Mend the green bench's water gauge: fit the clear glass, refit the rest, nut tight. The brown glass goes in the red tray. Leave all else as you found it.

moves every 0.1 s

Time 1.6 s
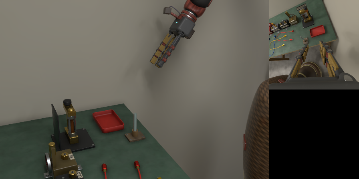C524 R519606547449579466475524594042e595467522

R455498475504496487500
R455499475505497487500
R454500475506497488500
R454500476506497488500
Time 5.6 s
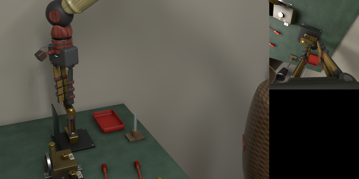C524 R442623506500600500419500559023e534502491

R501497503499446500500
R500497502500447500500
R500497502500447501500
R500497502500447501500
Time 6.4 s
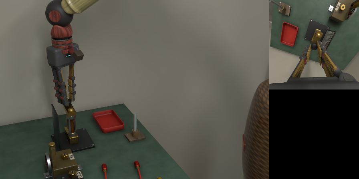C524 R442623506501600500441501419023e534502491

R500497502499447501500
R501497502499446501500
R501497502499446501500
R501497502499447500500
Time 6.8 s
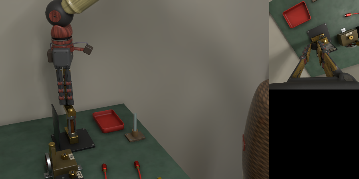C524 R442623506500600501516501401023e534502491

R501497502499447500500
R501497501499447500500
R501497502499447500500
R501497502499447500500
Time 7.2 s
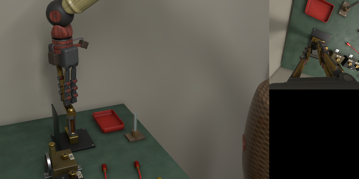C524 R442623506500600501581501441023e534502491

R501497502499447499500
R501497502499447499500
R501497502499447499500
R501497502499447499500
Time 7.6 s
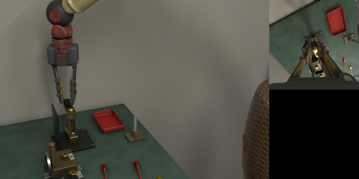C524 R442623506500600500599500516023e534502491

R501497502500448500500
R501497502500448500500
R501497502500448500500
R501497502500453500500
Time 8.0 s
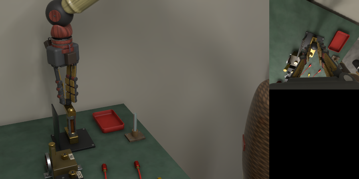C524 R442623506500600500560500580023e534503491

R501497502500462500510
R501497502500479500500
R501497502500497500500
R501497502500517500500
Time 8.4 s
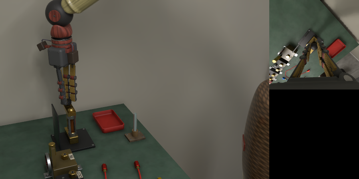C524 R442623506500600500542500591024e534503491

R501497502500533500500
R502498502501545500500
R502498500501551500500
R501498499501554500500
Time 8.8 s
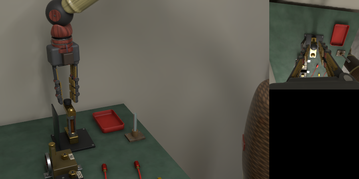C524 R442623506500600500590500544033e534503491

R501498500500555500500
R501499501500555500500
R501498502501554500500
R502498501501554500500
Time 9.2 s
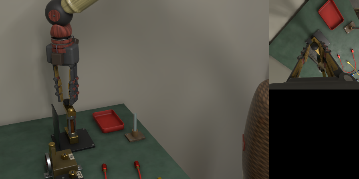C524 R442623506501600500594500465033e534503491

R502498500501555501500
R502498500500555501500
R502498501500555500500
R502499502500555500500
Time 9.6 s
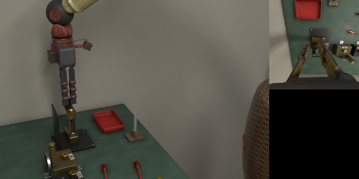C524 R442623506500600500538500408033e534502491

R501499501500554500500
R501499500500554500500
R502499500500555500500
R502499500500555500500
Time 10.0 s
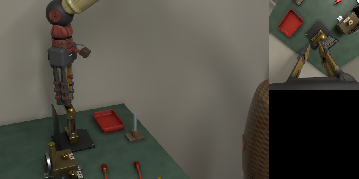C524 R442623506500600500459500409033e534503491

R502498501500555500500
R502498501500554500500
R502498501500554500500
R501498501500555500500
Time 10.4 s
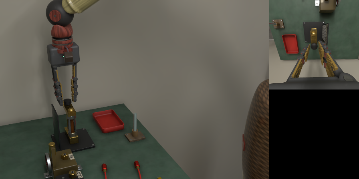C524 R442623506500600500406500467033e534503491

R501498501501555500500
R501498500501555500500
R501498500500554500500
R502498501500554500500
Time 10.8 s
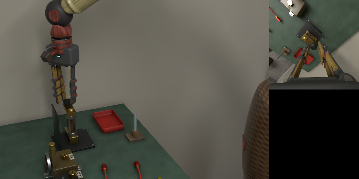C524 R442623506500600500411500546033e534503491

R502498501500554500485
R501498501501548501500
R501498501501539501500
R502498500500523500500
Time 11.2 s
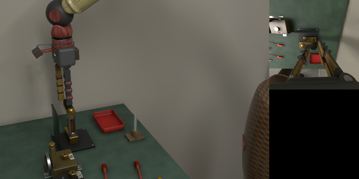C524 R442623506500600500457500590033e534503491

hold
hold
hold
hold
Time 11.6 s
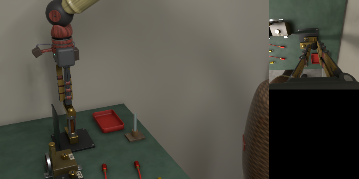C524 R442623506500600500460500592024e534503491

hold
R500498502500484501493
R500498502500467501504
R500498502500455500500
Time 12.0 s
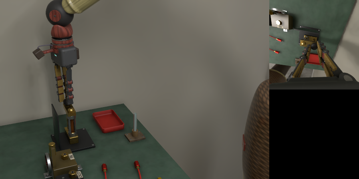C524 R442623506500600500434500575024e534503491

R500498502500448500500
R500498502500445501500
R500498502499444501500
R500498502499444501500
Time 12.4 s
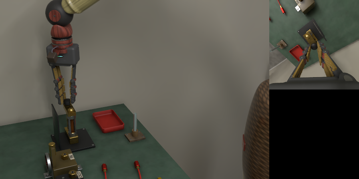C524 R442623506501600500400501504024e534504491

R500498502500444501500
R500498502500444501500
R500498502500444501500
R501498501499444501500
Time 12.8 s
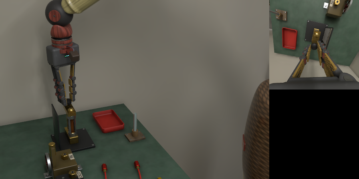C524 R442623506501600500429501430024e534504491

R501498501499444501500
R501498501499444501500
R501498501499444500500
R501498501499444500500
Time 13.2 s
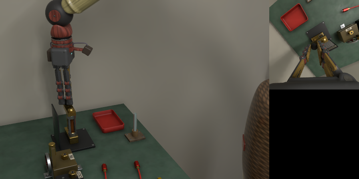C524 R442623506501600500504500400024e534503491

R501498501499444500500
R501498502499445501500
R501498502499445500500
R501498502499445500500
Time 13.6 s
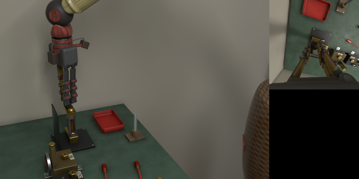C524 R442623506500600500576500435024e534503491

R501498502500445500500
R501498502500445500500
R501498502500445500500
R501498502499445500500
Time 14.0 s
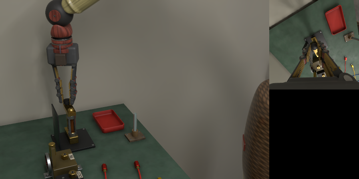C524 R442623506500600500599500511024e534504491

R501498502499445500500
R501498502500445500500
R501498502500446501500
R501498502500452501500
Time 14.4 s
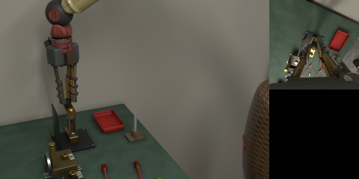C524 R442623506500600500561500579024e534504491

R501498502500461501510
R501498502500478500500
R501498503500497500500
R501498502500517501500
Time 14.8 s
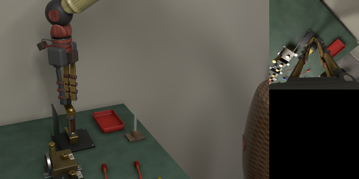C524 R442623507501600500542500591033e534504491

R502498500501532501500
R502497499501544500500
R502498500500551500500
R501499501500553500500
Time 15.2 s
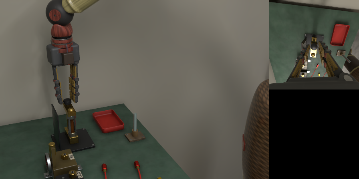C524 R442623506500600500585500553034e535503491

R501499501500554500500
R502499501501554500500
R502498501501554500500
R502498500500554500500
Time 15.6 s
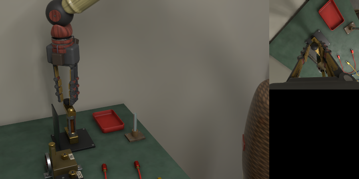C524 R442623506500600500594500466034e535503491

R501498500500555500500
R501498501500555500500
R501499501500554500500
R502499501500554500500
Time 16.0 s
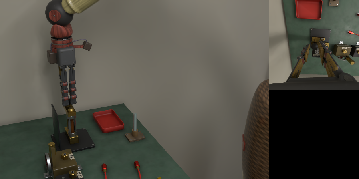C524 R442623506500600500540500408034e535504491

R502498501501554500500
R501497501501554500500
R501498500500554500500
R502499501500554500500
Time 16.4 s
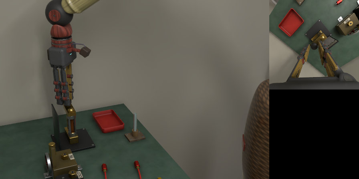C524 R442623506500600500461500408034e535504491

R502499501500554500500
R502498501500554500500
R501498501501555500500
R501498500501555500500
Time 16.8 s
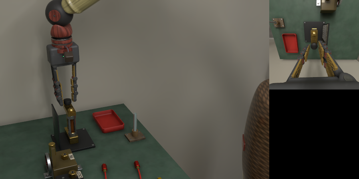C524 R442623506500600500406501465034e534504491

R502498500500554500500
R502498501500554501500
R502498501501554500500
R502498500501554500500
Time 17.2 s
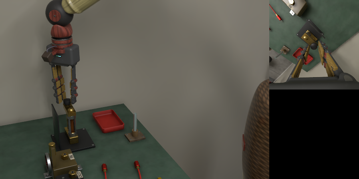C524 R442623506501600500410500543034e535504491

R501499500500553500484
R501499501500548501500
R501498501500539500500
R502498501500522500500
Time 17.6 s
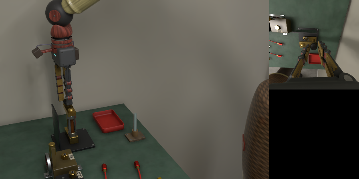C524 R442623506500600500454500589028e535504491

R502498501500508500500
hold
hold
hold
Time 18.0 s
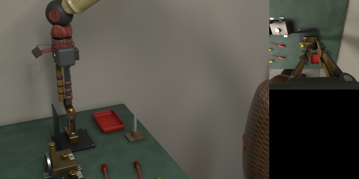C524 R442623506501600500457501590024e535504491

R501498502501499501493
R501498502501499501504
hold
hold
R501498502500484500500
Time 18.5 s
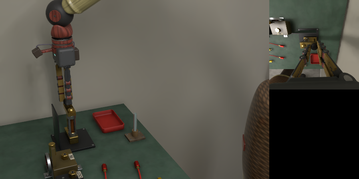C524 R442623506500600500456500590024e535504491

R501498502500467500500
R501498502500455501500
R500498502500448501500
R500498502500445501500
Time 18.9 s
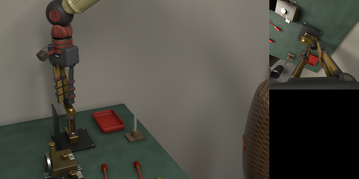C524 R442623506500600500413501550024e535504491

R500498502500444501500
R500498502500444501500
R500498502500444501500
R500498502499444500500
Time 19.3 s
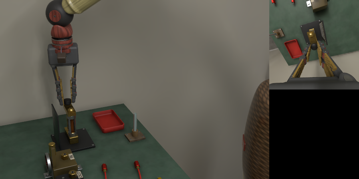C524 R442623506500600500404500471024e535504491

R500498502499444500500
R500498502499444501500
R501498502500444501500
R501498501499444501500
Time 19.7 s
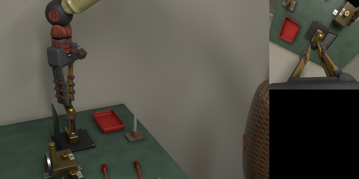C524 R442623506501600500456501410024e534504491

R501498501499444501500
R501498501499445501500
R501498501499445500500
R501498502499444500500
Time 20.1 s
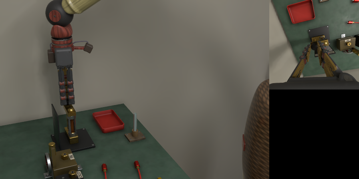C524 R442623506500600501535501406024e535504491

R501498502499444500500
R501498502499445500500
R501498502499445500500
R501498502499445500500
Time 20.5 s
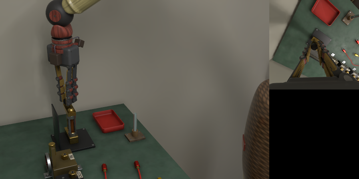C524 R442623506500600500592500462024e535504491

R501498502499445500500
R501498502500446500500
R501498502500446500500
R501498502500445500500
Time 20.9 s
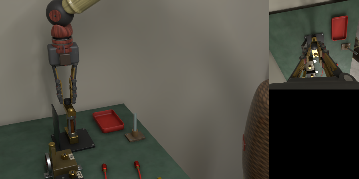C524 R442623506500600500595500531024e535504491

R501498502500446500500
R501498502500452500500
R501498502500461500510
R501498502500478501500
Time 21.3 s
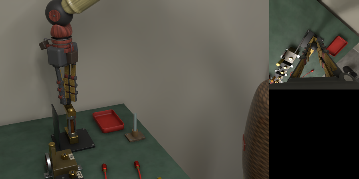C524 R442623506501600500544500590024e535504491

R501498502501496501500
R501498502501516500500
R501498502501531500500
R501498502500542500500
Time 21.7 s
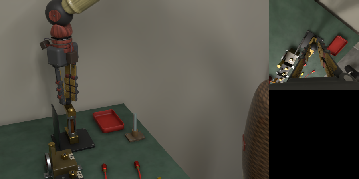C524 R442623506500600500559500581033e535504491

R502498500500549500500
R502498500501552500500
R502498500501553500500
R501498501500553500500
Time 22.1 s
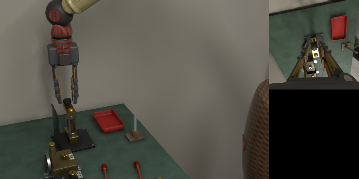C524 R442623506500600500598500519034e535504491

R501498501500552500500
R502498501501552500500
R502498500501553500500
R501498500500553500500
